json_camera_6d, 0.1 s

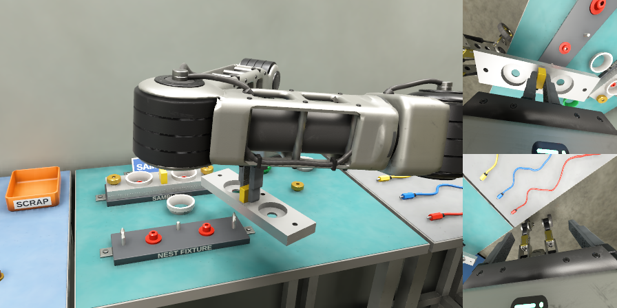R 588 -105 803, -4 91 41, 100 6 -4, 110. L 33 69 774, -4 91 41, -61 -35 71, 14. Base. Camera 491, 4 -91 -41
{"right": {"position": [0.588, -0.105, 0.803], "rotation": [0.063, -0.410, 0.910, 0.997, 0.064, -0.040], "gripper": 0.110}, "left": {"position": [0.033, 0.069, 0.774], "rotation": [-0.788, 0.224, -0.573, -0.614, -0.347, 0.709], "gripper": 0.014}, "base": [0.000, 0.000, 0.000]}

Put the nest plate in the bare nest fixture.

{"right": {"position": [0.588, -0.105, 0.803], "rotation": [0.063, -0.411, 0.910, 0.997, 0.064, -0.040], "gripper": 0.110}, "left": {"position": [-0.006, 0.069, 0.767], "rotation": [-0.494, 0.339, -0.800, -0.868, -0.234, 0.437], "gripper": 0.000}, "base": [0.000, 0.000, 0.000]}
